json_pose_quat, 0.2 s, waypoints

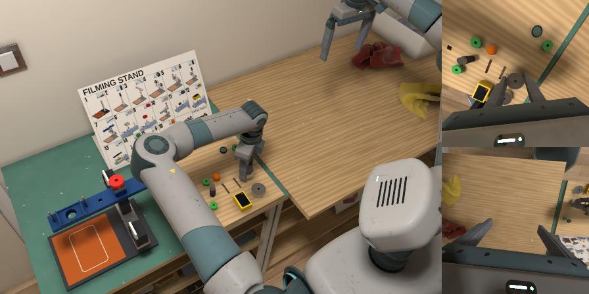R 683 -401 347, 0 0 -100, 0 100 0, 128. L 582 -20 49, 0 0 -100, 65 -76 0, 47. Camera -92 431 1123, 57 -30 -76, -44 -90 2
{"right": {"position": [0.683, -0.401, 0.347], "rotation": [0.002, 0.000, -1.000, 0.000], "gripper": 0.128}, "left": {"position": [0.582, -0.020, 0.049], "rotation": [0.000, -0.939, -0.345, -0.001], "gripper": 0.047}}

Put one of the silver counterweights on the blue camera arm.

{"right": {"position": [0.682, -0.400, 0.348], "rotation": [0.001, 0.000, -1.000, 0.001]}, "left": {"position": [0.577, 0.052, 0.123], "rotation": [0.001, -0.940, -0.341, 0.000], "gripper": 0.037}}
